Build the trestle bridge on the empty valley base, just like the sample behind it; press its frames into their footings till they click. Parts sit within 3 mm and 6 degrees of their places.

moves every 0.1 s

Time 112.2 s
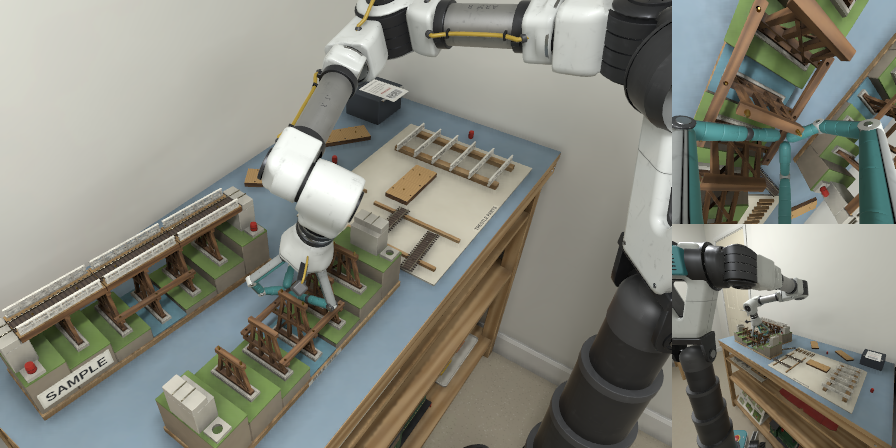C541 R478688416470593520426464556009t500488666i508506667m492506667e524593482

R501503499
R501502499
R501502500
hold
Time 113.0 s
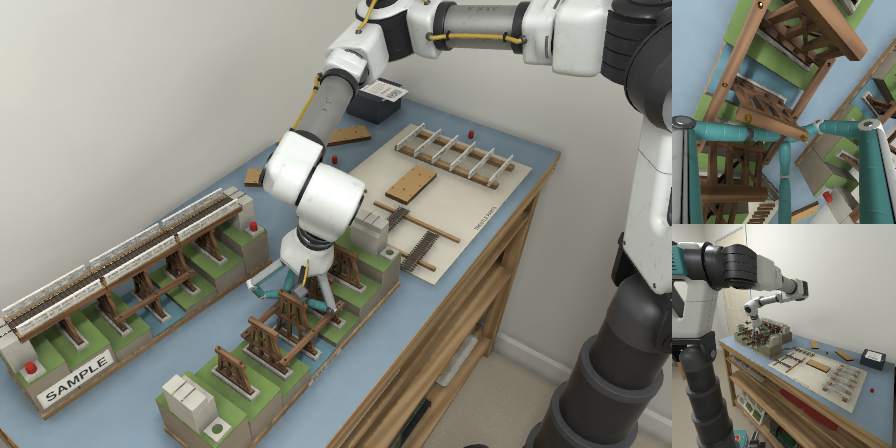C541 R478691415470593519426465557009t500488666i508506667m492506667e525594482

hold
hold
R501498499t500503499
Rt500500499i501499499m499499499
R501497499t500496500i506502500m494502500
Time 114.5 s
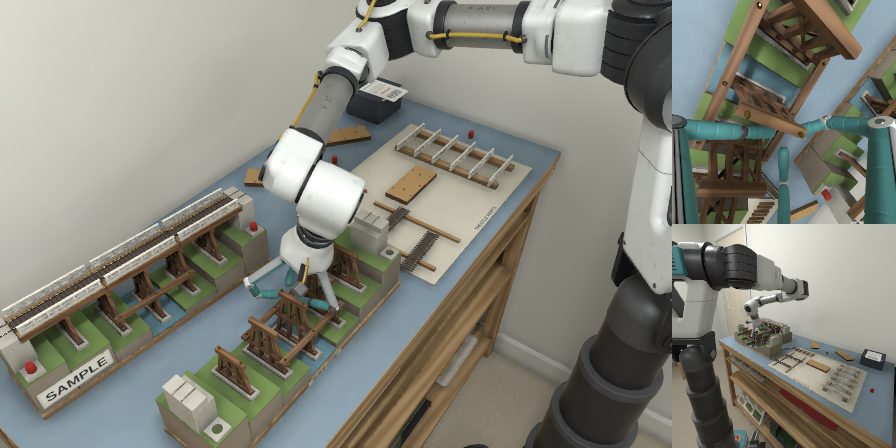C541 R478689416470593519426464557026t500481667i517509668m483509668e525593482

R501469500
R502461504i499500500
R504455515500501500500e511475521
R507455530500502499500
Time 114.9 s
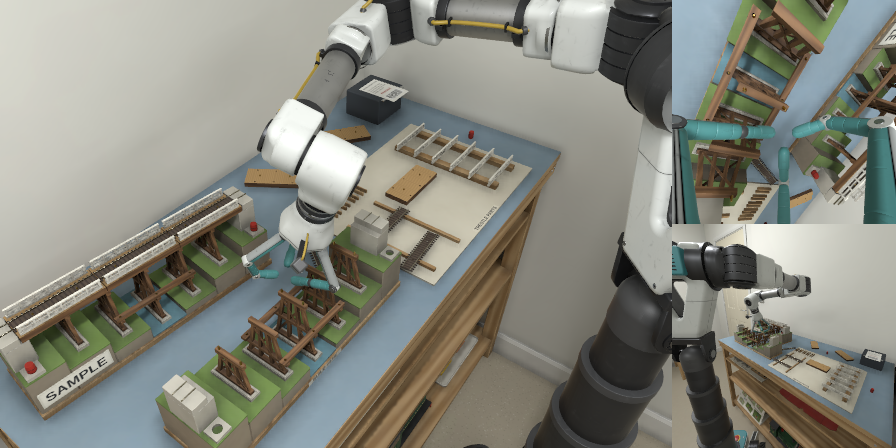C541 R478677418469593519426464557026t500481667i516509667m483509668e526588485

R510465548500503499500
R512478561499504498500
R514490569499505497500
R514497573499505497500
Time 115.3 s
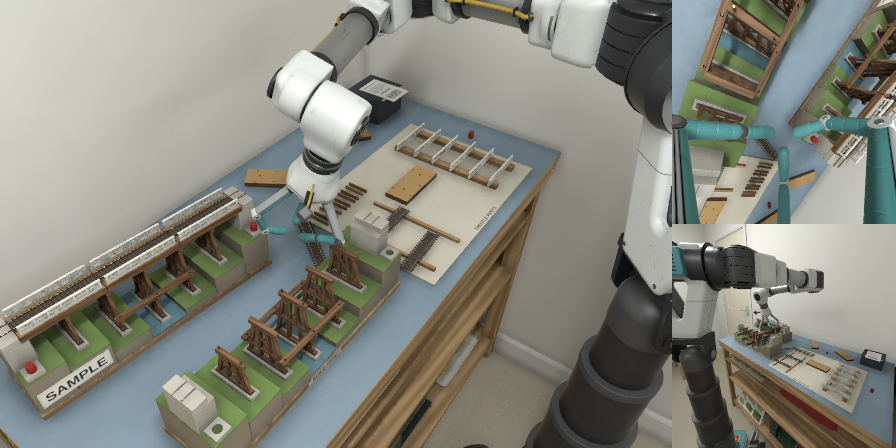C541 R481670437472594519428467560026t500481667i516509667m483509668e537582499

R514501574499505497500
R514503573499505497500
R514505573499505498500
R514507573499505498500
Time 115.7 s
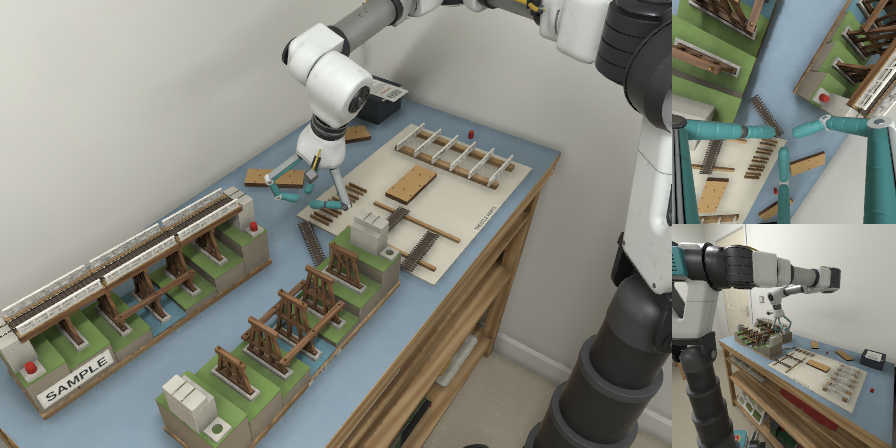C541 R486672461476595519430470565026t500481667i516509667m483509668e555582513

R514510573499505498500
R514513572499505498500
R514516572499505498500
R514517572499505498500
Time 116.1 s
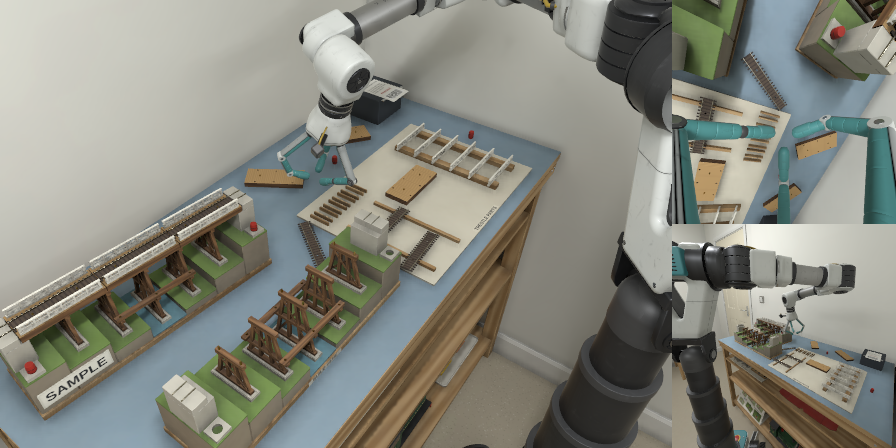C541 R490676484479596518433472569026t500481667i516509667m483509668e572582521

R514517572499505498500
R514518572499505498500
R514518572499505498500
R514518572498505498500
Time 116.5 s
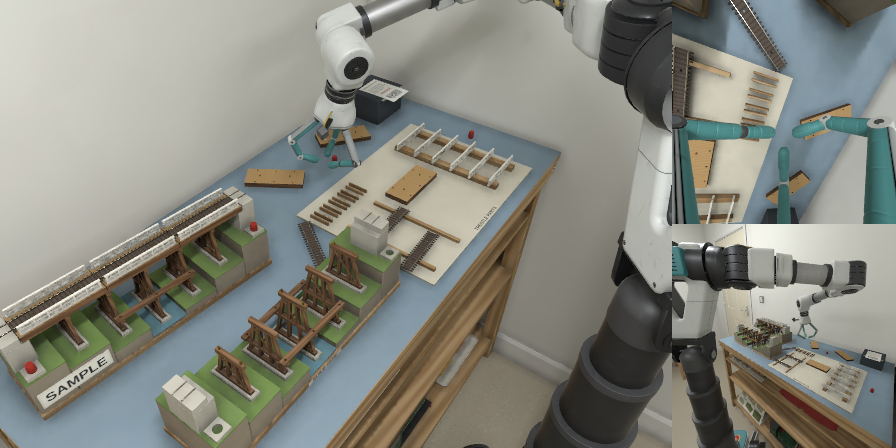C541 R495683507483597518436475573026t500481667i516509667m483509668e584581524

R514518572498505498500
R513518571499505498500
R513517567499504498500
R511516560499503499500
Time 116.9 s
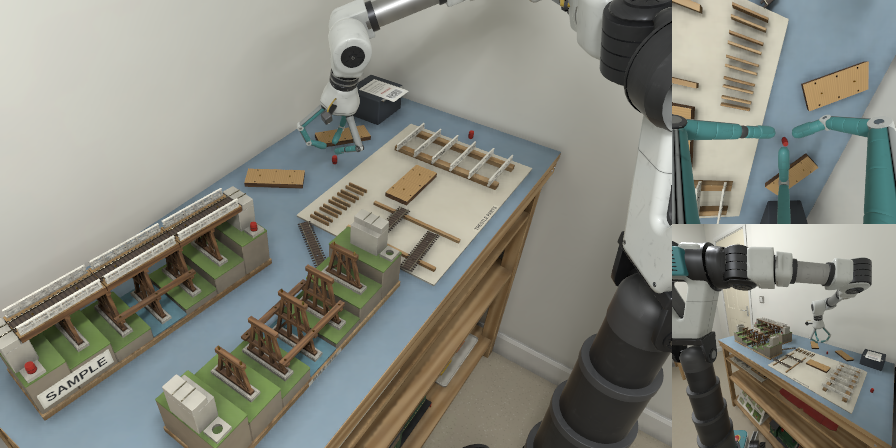C541 R499689529487598516439479577026t500481667i516509667m483509668e590581525

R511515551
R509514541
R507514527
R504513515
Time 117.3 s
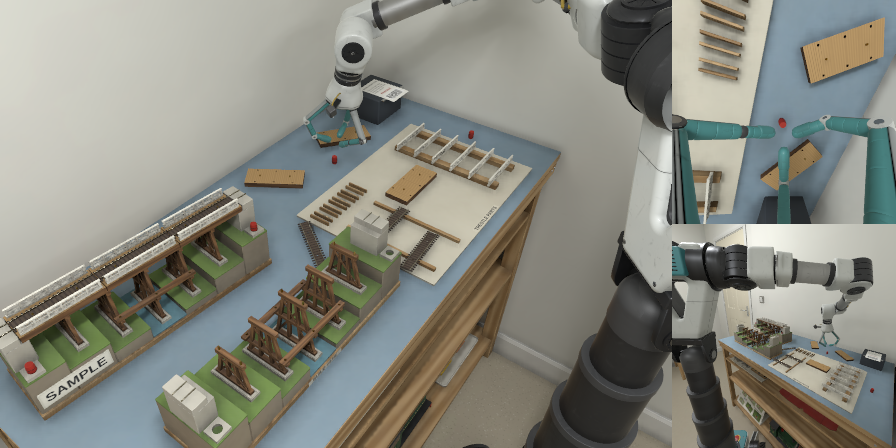C541 R501694542487598516440480577026t500481667i516509667m483509668e591581526

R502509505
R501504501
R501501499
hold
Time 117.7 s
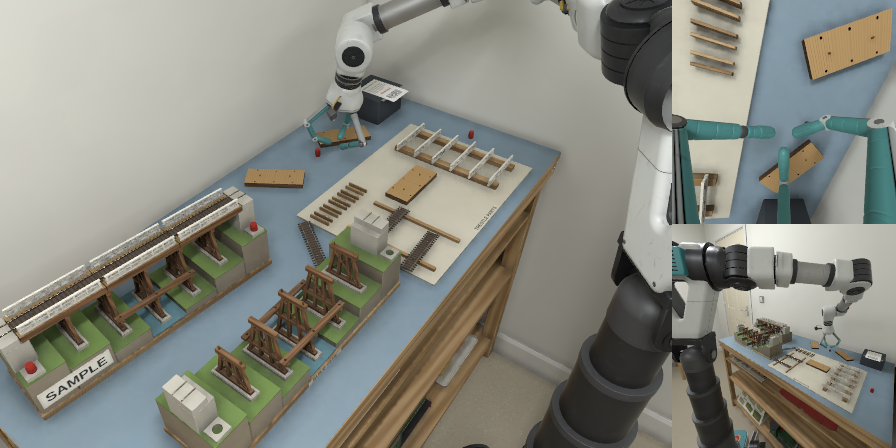C541 R501696543487598516440479577026t500481667i516509667m483509668e590581525

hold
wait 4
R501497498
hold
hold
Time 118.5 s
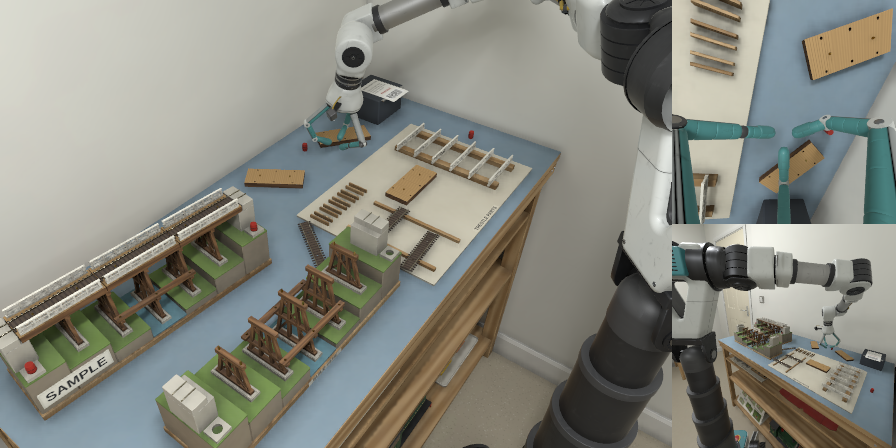C541 R501696543487598516440479577026t500481667i516509667m483509668e590581525

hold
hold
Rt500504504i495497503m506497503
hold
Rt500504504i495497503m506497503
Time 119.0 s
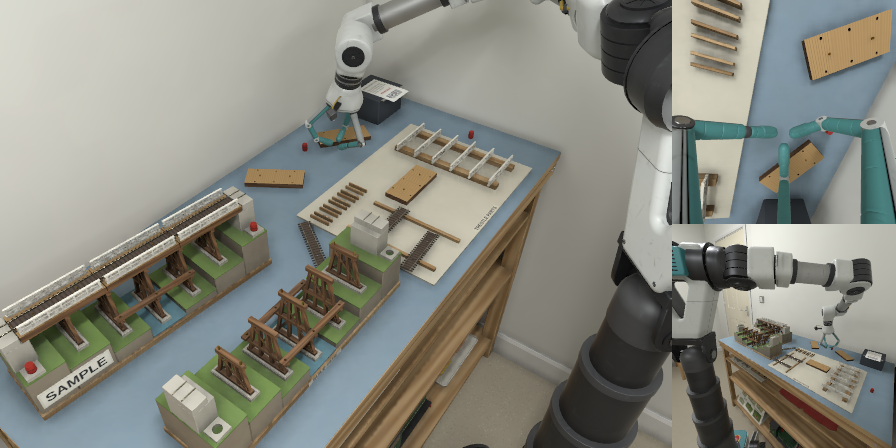C541 R501696543487598516440479577016t500484671i512507670m488507670e590581525

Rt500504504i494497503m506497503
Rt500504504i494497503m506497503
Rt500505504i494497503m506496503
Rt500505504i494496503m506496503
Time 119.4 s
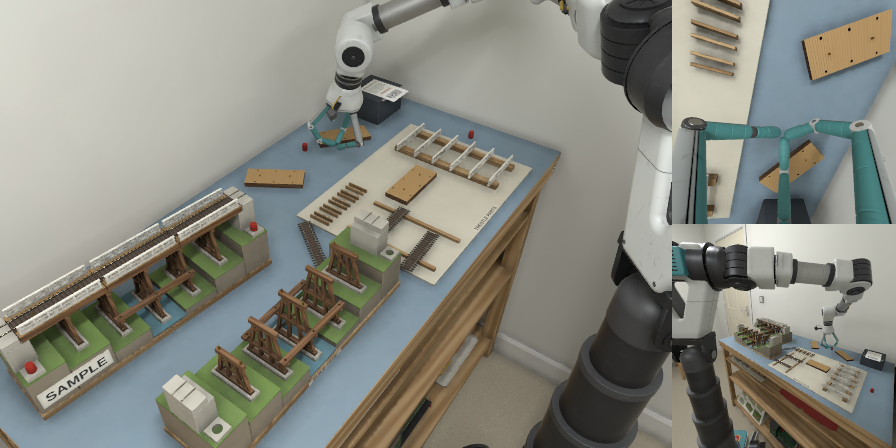C541 R501696543487598516440479577003t500489676i506504674m495503674e590581525

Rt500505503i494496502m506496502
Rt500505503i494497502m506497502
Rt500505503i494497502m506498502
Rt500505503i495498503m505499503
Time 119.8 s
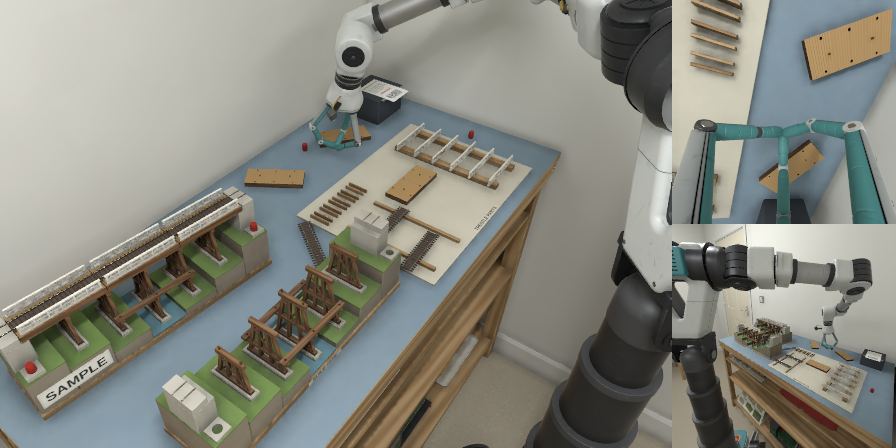C541 R501696543487598516440479577000t500493682i505502680m495502681e590581525

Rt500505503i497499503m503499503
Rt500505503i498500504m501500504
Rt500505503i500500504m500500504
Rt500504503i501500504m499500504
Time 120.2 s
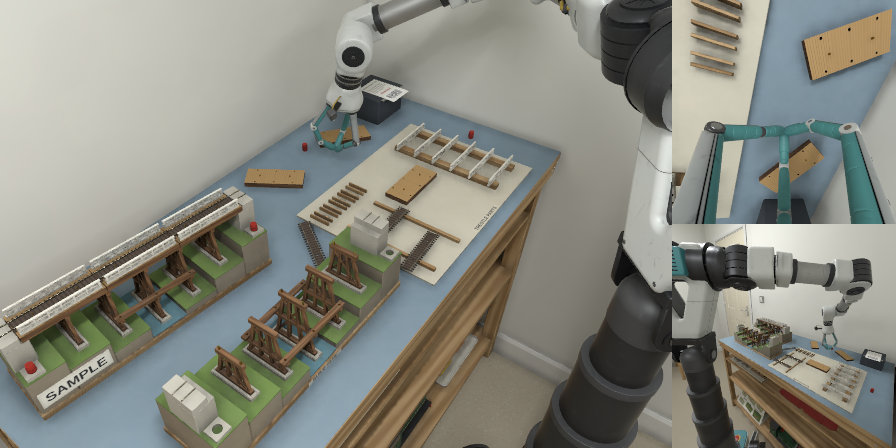C541 R501696543487598516440479577000t500495688i506504687m494504687e590581525

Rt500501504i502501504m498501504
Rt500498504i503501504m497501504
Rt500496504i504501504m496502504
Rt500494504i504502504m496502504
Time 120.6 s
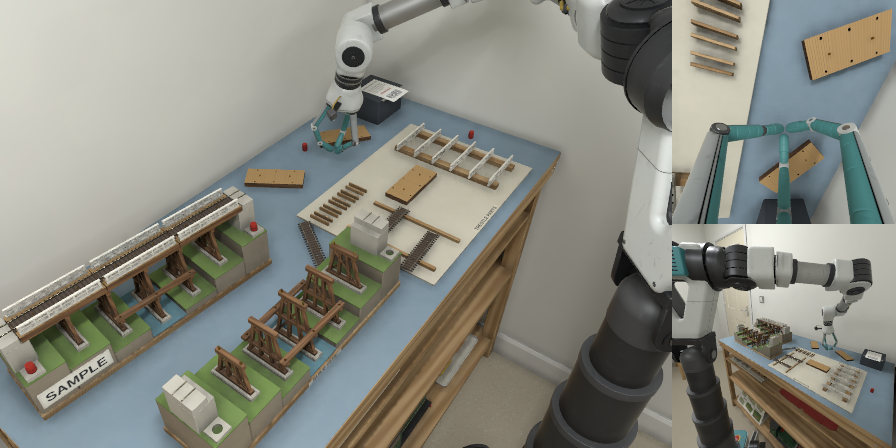C541 R501696543487598516440479577008t500492693i510505692m490506692e590581525

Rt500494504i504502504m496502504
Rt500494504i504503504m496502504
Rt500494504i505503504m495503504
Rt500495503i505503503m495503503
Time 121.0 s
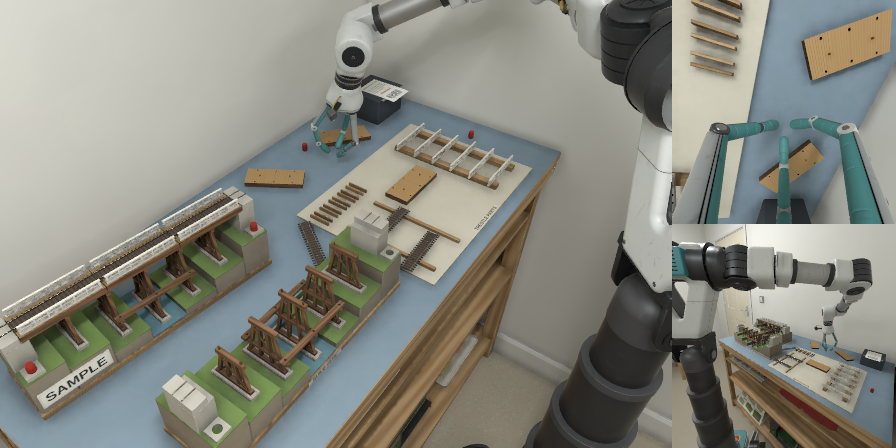C541 R501696543487598516440479577022t500484699i516509697m484509697e590581525

Ri504502503m496503503
R501498499
R497497502500502500500
R491496507500503500500
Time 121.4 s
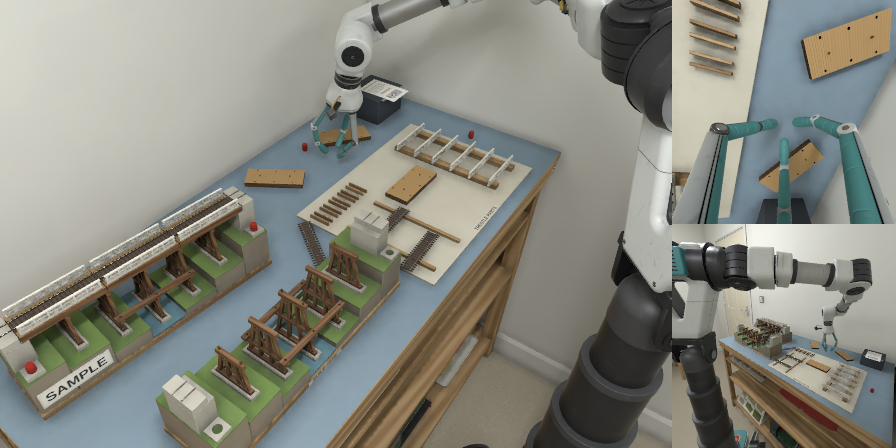C541 R501696544487598516441479578029t500482700i519511700m481511700e590582525

R483496514501507500500
R477497520501510500500
R471498525501513500500
R469499527500515500500
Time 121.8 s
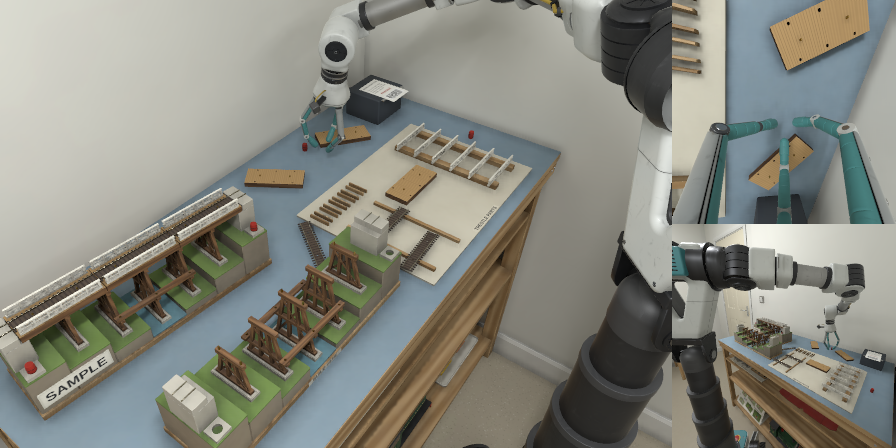C541 R493696551489598518449479584029t500482700i519511700m481512700e583584524

R470499526500515500500
R474500523501513500500
R480499518501509500500
R486499512501506500500
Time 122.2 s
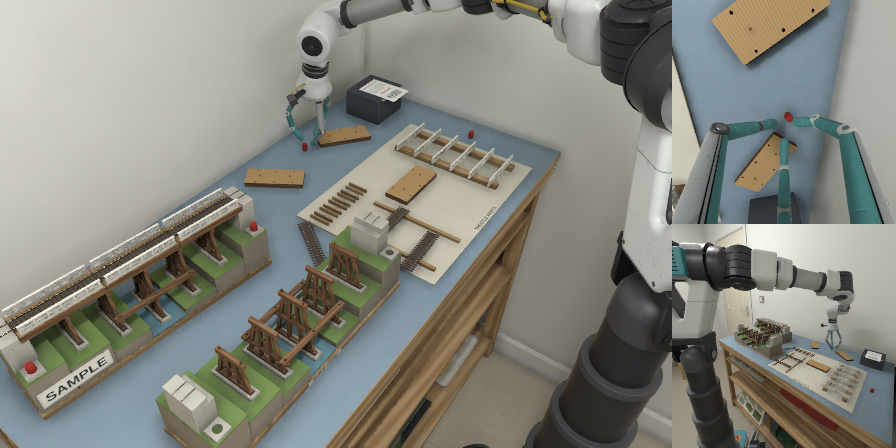C541 R485696558492598519461480590029t500482700i519511700m481512700e571588520

R493499507
hold
R500499500
hold
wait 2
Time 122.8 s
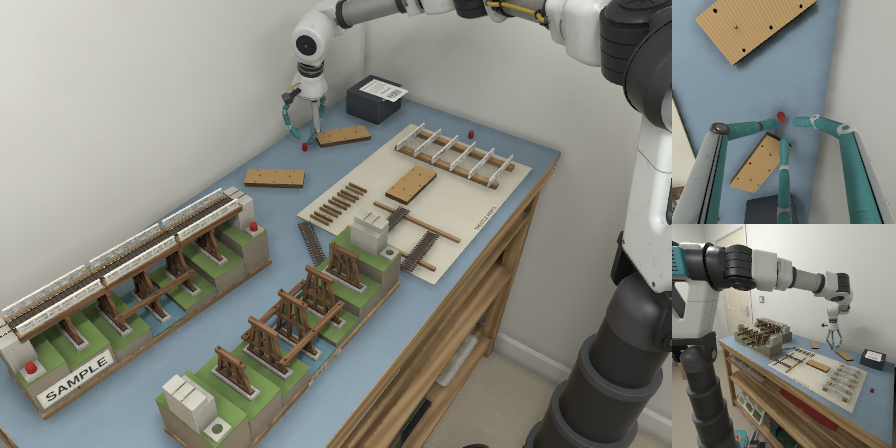C541 R483697560493598519463479590029t500482700i519511700m481512700e568589519

R501499498
R500500496
R499501494
R498501493500499501500
R498502492
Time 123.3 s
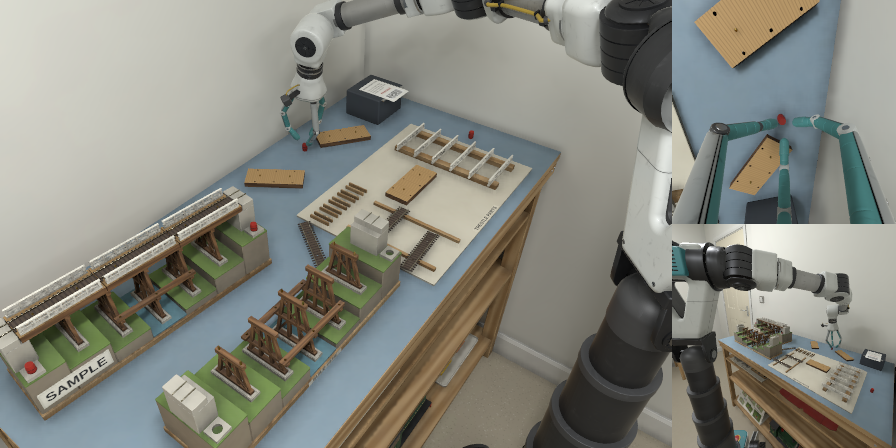C541 R483697559492598519463479590029t500482700i519511700m481512700e567590518

R498502493
R499503495
R500504497
R501505498
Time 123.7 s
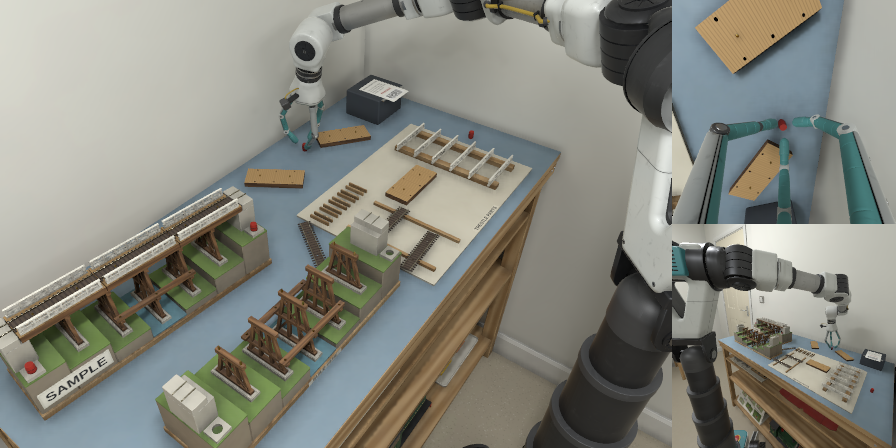C541 R482699558492598519462479590029t500482700i519511700m481512700e567590518

R502506499
R502505498
hold
hold
